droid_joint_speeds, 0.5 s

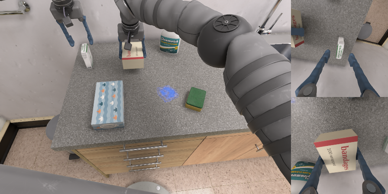R joints 97 -18 -108 37 -103 85 -165, 663 163 72, 24 7 -97, -26 97 1, 98. L joints 114 49 -115 80 -109 94 -162, 636 387 138, 17 5 -98, -32 95 0, 67. Camera 94 12 509, 60 9 -80, 16 -99 0

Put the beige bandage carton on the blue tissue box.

[0.26, 0.22, 0.14, 1.04, -0.17, 0.06, 0.79, 0.21, 0.00, 0.00, 0.00, 0.00, 0.00, 0.00, 0.00, 0.46]
